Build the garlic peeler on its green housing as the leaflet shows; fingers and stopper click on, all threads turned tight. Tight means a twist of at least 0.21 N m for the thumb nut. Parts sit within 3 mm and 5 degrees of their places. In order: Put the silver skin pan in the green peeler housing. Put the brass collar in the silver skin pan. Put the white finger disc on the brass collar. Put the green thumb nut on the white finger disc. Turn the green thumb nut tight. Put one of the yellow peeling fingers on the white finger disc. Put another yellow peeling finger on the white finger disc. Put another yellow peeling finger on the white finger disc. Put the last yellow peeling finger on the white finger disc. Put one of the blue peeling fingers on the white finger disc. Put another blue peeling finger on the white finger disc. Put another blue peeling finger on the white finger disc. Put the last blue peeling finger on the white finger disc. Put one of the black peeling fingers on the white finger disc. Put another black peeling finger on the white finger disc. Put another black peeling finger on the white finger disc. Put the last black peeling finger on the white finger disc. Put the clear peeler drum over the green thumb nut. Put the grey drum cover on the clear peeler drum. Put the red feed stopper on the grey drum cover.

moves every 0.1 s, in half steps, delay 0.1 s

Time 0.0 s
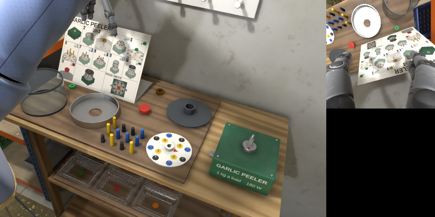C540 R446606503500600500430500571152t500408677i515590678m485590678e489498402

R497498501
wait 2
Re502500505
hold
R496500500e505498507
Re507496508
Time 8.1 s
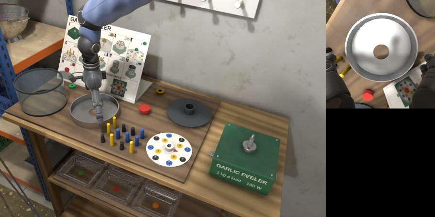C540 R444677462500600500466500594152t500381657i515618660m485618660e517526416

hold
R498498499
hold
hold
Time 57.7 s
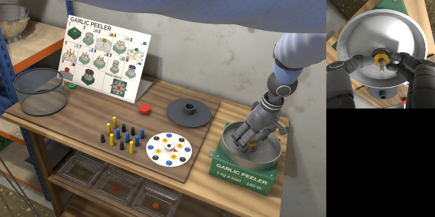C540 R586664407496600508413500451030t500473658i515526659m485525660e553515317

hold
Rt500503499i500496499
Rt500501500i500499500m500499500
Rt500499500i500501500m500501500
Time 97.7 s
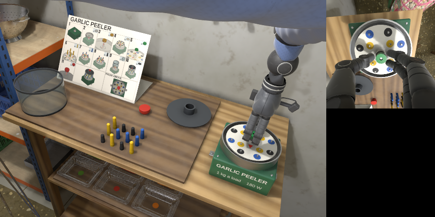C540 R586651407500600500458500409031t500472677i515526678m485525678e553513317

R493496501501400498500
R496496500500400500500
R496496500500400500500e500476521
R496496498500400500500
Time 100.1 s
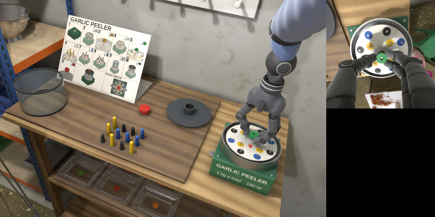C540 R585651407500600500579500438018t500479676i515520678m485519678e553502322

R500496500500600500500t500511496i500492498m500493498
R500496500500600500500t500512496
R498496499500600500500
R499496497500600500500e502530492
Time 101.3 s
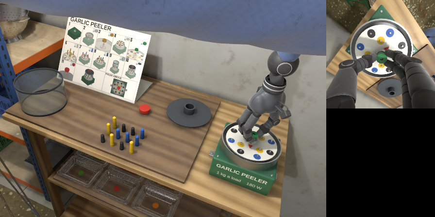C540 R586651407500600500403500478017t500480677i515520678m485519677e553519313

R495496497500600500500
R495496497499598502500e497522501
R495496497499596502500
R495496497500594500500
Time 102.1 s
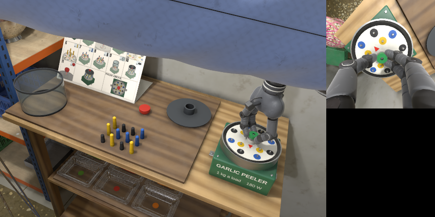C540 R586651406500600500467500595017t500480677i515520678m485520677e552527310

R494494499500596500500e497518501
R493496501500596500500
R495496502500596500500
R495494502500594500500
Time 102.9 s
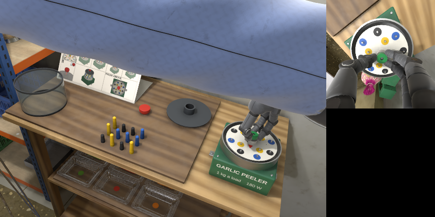C540 R585651406500600500589500545017t500480677i515520678m485520677e551534309

R497496501500560500500t500498500i500503500m500503500
Rt500497500i500504500m500504500
Rt500495500i500505500m500505500
Rt500495499i500505500
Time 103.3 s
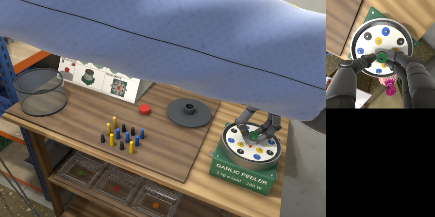C540 R585651406500600500599500511024t500477677i515523678m485523677e550537309

Ri500502500
R497496501500496500500t500498500
R498496499500464500500
R496496498501426498500e504486502
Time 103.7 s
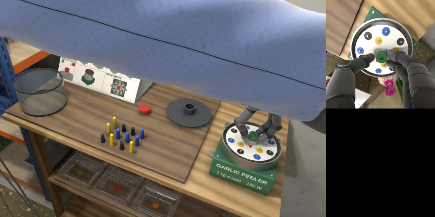C540 R585651406500600500599500516031t500472676i515527678m485526678e550536309

R496496498501408498500
R496496498500404500500
R498496499500404500500
R498496499500404500500e502486508
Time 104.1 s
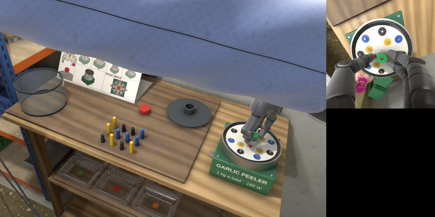C540 R585651406500600500567500575032t500472677i515526678m485526678e551533308

R499496497500404500500
R500494500500404500500
R498498499501404498500e503488511
R499496502501404498500
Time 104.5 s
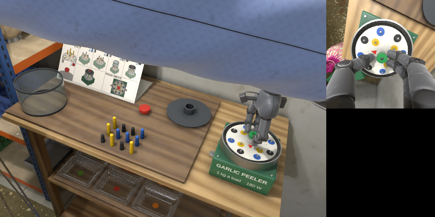C540 R585651406499600500501500600032t500472677i515526678m485526678e551530309

R499494502499404497500
R497498501498406499500e503484515
R499496502500404500500
R500494500500404500500
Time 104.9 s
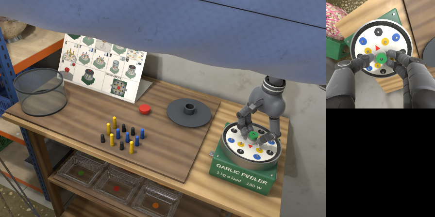C540 R586651406500600500434500575032t500472677i515526678m485526678e552526311

R500496500500404500500
R497496501500404500500e503482515
R496496503501404498500
R496494503501404498500
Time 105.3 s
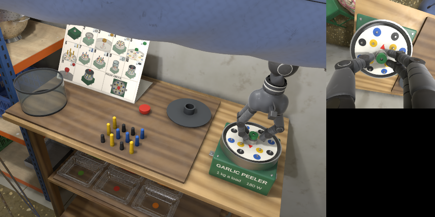C540 R586651406500600500401500512032t500472677i515526678m485526678e552522312

R496496503500402500500e502484517
R496496503500400500500
R496496503501400498500
R495496502501400498500e502478517
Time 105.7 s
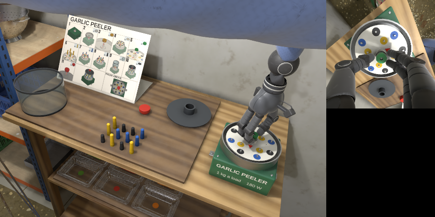C540 R586651407500600500419500442031t500472677i515526678m485526678e553517314

R496496500498400499500
R495496502498400499500
R493498501500400500500
R495494502503398499500e502476513
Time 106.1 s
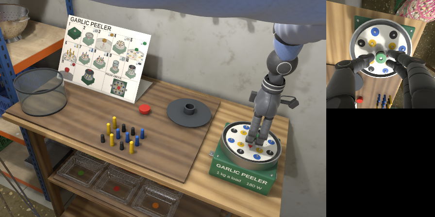C540 R586651407500600500480500402031t500472677i515526678m485526678e553512317

R495496497501398498500
R496496500501400498500
R495498497500400500500
R496494498500402500500
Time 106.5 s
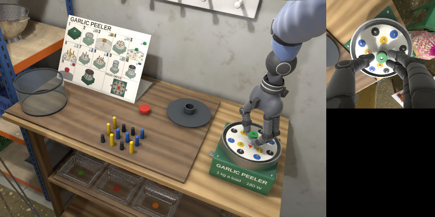C540 R585651407500600500554500416031t500472677i515526678m485526678e553506320

R496496500500430500500e499482524
R496496500498470499500
hold
R498494499t500502500i500499500
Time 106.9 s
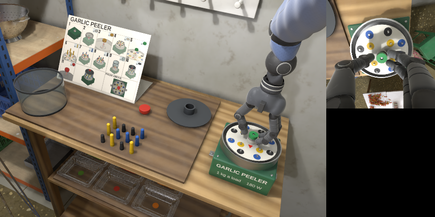C540 R585651407500600500583500445031t500472677i515526678m485526678e553502323

Rt500505500i500495500m500491500
Rt500505500
Rt500505500i500495500m500496500
Rt500505500i500495500m500497500
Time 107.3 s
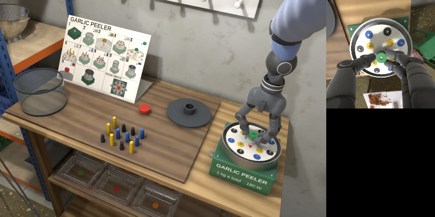C540 R585651406500600500583500444022t500477677i515522678m485519678e553501323

Rt500500499i500495500m500501500
Rt500503499i500499500m500498500
Rt500507497i500496498m500494498
Rt500510497i500494498m500492498
Rt500508497i500495498m500494498
Rt500508497i500495498m500494498
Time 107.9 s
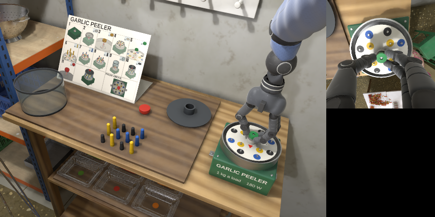C540 R585651407500600500583500444018t500479676i515520678m485518678e553501323

Ri500494498
Rt500508497
Rt500509497
R497496501500530500500m500493498
R497496501500572500500
R499496502502594501500i500493498
R500496500500600500500t500510496m500492497
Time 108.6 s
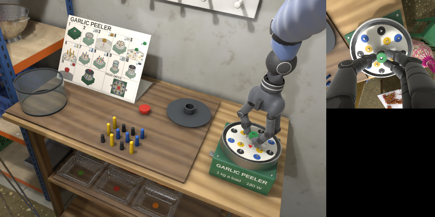C540 R585651407500600500559500419017t500479676i515520678m485518678e553504321

R500496500500600500500t500511496i500492497
R500496500501600498500e502526492
R500496500500602500500
R500496500500602500500
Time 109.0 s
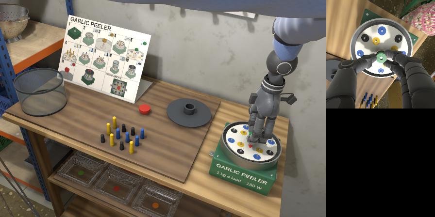C540 R585651407500600500488500401017t500479676i515519677m485518678e553510318

R499496497500600500500
R499496497500600500500e500528496
R499496497500600500500
R499496497500600500500
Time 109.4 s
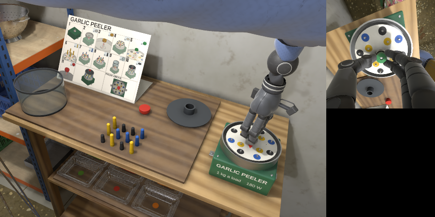C540 R586651407500600500423500437017t500479676i515519677m485518678e553516315

R497496496500600500500e500522500
R497496496500600500500
R497496496500596500500
R496496495500596500500
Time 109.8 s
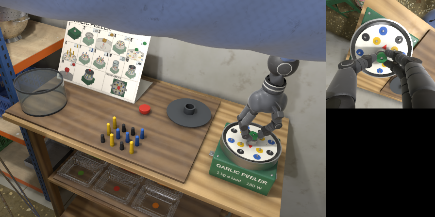C540 R586651406500600501400500506017t500479676i515519677m485518678e553520313

R496496495500596500500e498524499
R495494497499596502500
R495496497499596502500
R495496497500596500500e498518499
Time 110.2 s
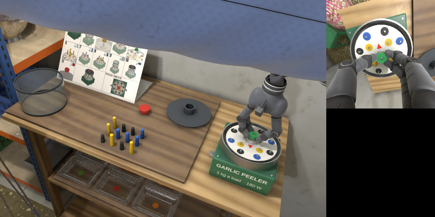C540 R586651406500600500429500571017t500479676i515519677m485518678e552525311

R493496496500596500500
R494496499500596500500
R494496499500596500500
R494496499500596500500e498518504
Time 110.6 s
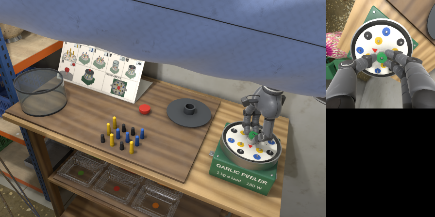C540 R586651406500600500494500600017t500480676i515520677m485519678e551529309

R493496501499594502500m500490497
R493494501499594502500
R495494502500596500500
R495496502500596500500t500508497i500492498m500491497e497514501
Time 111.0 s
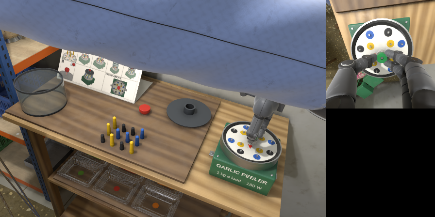C540 R585651406500600500561500579017t500480676i515520678m485519678e551532309

R495494502500596500500t500504499i500497499m500496499
R496494503500596500500t500499500i500501500m500501500
R496496503500574500500t500499500i500502500m500502500
R496496500500536500500t500498500i500503500m500503500
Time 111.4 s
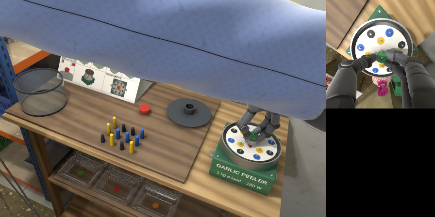C540 R585651406500600500598500520019t500478677i515521678m485519678e550536308

Rt500497500i500504500m500504500
Rt500496500i500504500m500504500
hold
Rm500503500
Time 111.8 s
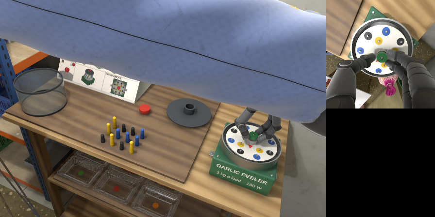C540 R585651406500600500599500512027t500475677i515525678m485524678e550537308

R497496501500478500500t500499500
R498496499500440500500t500499500e502490505
R498496499501412498500
R498496499501404498500t500499500
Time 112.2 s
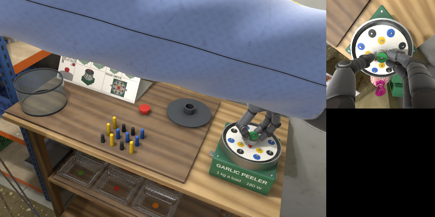C540 R585651406500600500592500540030t500473677i515526678m485526678e550536308

R496498498500404500500e503484506
R498496499500402500500
R500494500500402500500
R498496499498402499500
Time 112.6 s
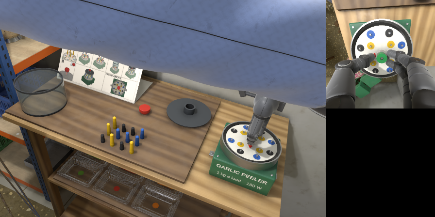C540 R585651406500600500541500591031t500473677i515526678m485526678e551532309

R498498499499404497500e503484511
R500496500501404498500
R500494500500402500500
R498496499500402500500
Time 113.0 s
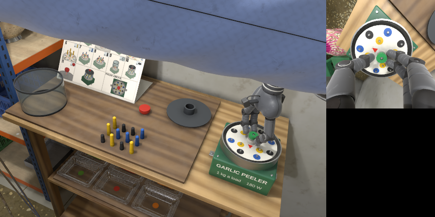C540 R586651406500600500470500595031t500473677i515526678m485526678e552528310

R499496502500404500500e502482513
R499496502500404500500
R499496502498402499500
R497496501501402498500
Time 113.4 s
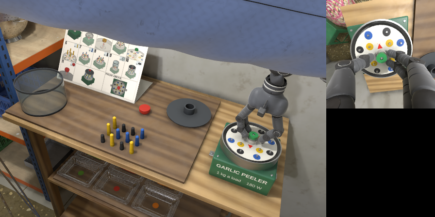C540 R586651406500600500413500550031t500473677i515526678m485526678e552524311

R496496503501404498500e502480513
R497496501500404500500
R496496503500404500500
R495496502500402500500
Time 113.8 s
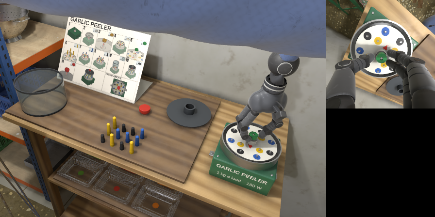C540 R586651406500600500402500480031t500473677i515526678m485526678e553519313

R496496503501402498500
R496496503501404498500e501480514
R496496500499402497500
R495494502500400500500
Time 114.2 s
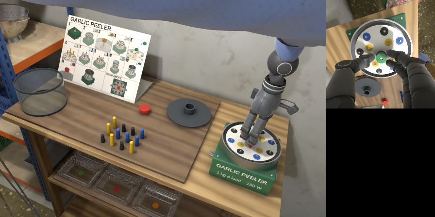C540 R586651407500600500441500419031t500473677i515526678m485526678e553515315

R494496499500400500500e502478517
R496496500500398500500
R494496499500398500500
R496496500501398498500
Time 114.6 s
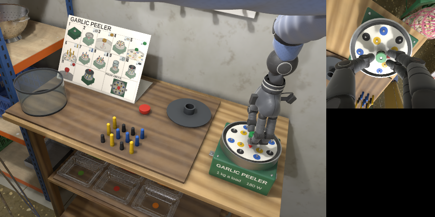C540 R585651407500600500514500401031t500473677i515526678m485526678e553509318

R495496497501398498500e500476518
R496496500500398500500
R496496500498408499500
R496496500498446499500
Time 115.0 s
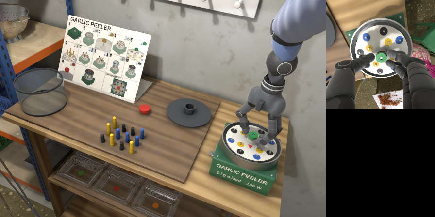C540 R585651407500600500578500438031t500473677i515526678m485526678e553503321

R496496498500482500500
hold
Rt500505500i500495500m500495500
hold
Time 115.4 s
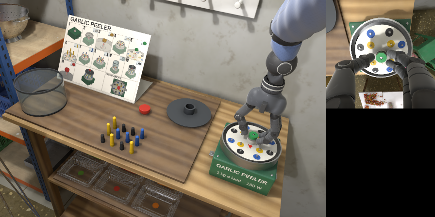C540 R585651406500600500587500451031t500473677i515526678m485526678e553502322

Rt500505500m500495500
Rt500505500i500495500m500495500
R497496501t500500499i500495500m500495500
Rt500503499i500498499m500498499
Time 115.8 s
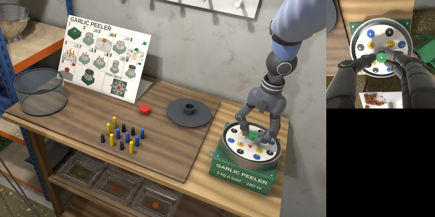C540 R585651406500600500587500451020t500478677i515521678m485520678e553502322

Rt500508497i500496498m500496498
Rt500513496i500493497m500493497
hold
Rt500508497i500495498m500495498
Rt500509497i500494498m500494498
Rt500507497m500495498
hold
R497496501500510500500t500509497i500493498m500494498
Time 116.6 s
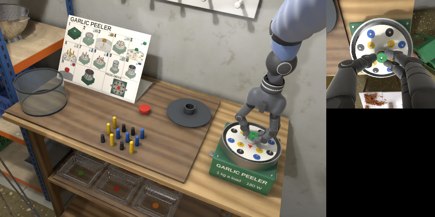C540 R585651407500600500587500451018t500479676i515520678m485518678e553502322

R497496501500546500500t500509497i500494498m500495498
R499496502500584500500t500508498i500495499m500496499
R500496500500600500500t500508497i500494498m500495498
R500496500500602500500t500510496i500493498m500494498e502526492
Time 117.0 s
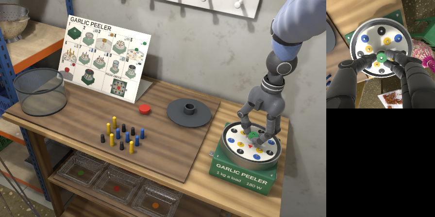C540 R585651407499600500558500419018t500479676i515520678m485519678e553505321

R500496500500602500500t500511496i500492498m500493498
R500496500500602500500
R499496497500600500500t500511496i500492497m500492498
R499496497498598499500
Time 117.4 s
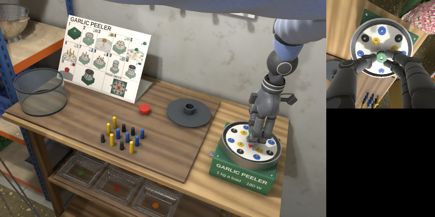C540 R585651407500600500486500401017t500479676i515519678m485518678e553511318

R499496497498598499500e497522496
R499496497500598500500
R499496497500598500500
R497496496500598500500
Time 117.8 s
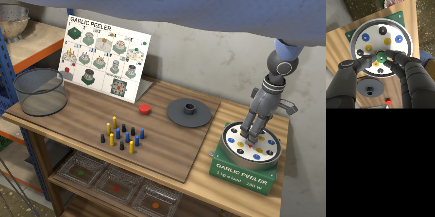C540 R586651407500600500423500436017t500479676i515519678m485518678e553516315

R497496496500596500500e499524497
R497496496500596500500
R496496495500598500500
R496496495500598500500e498522499
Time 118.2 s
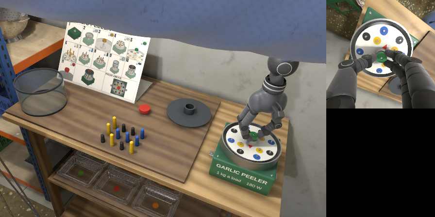C540 R586651406500600500400500504017t500479676i515519678m485518678e553521313

R496496495500598500500
R496496495499598502500
R495496497499596502500
R495496497500596500500e498518499
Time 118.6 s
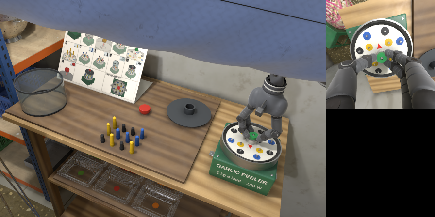C540 R586651406500600500429500570017t500479676i515519678m485518678e552525311

R493496496500598500500
R492494498500598500500
R494496499500598500500
R494496499499596502500e498516504
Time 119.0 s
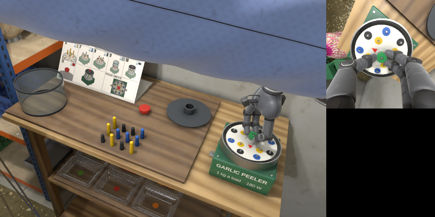C540 R586651406500600500494500600017t500480676i515520678m485519678e551529309

R493496501499596502500
R493496501500598500500
R495494502500598500500
R495494502500596500500t500509497i500492498m500493497e497516505
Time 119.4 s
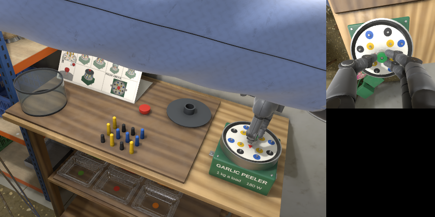C540 R585651406500600500563500578017t500480676i515520678m485519678e551533308

R495496502500598500500t500504499i500497499m500497499
R496496503500598500500t500499500i500501500m500501500
R496496503500572500500t500498500i500502500m500502500
R497496501500532500500t500497500i500503500m500503500
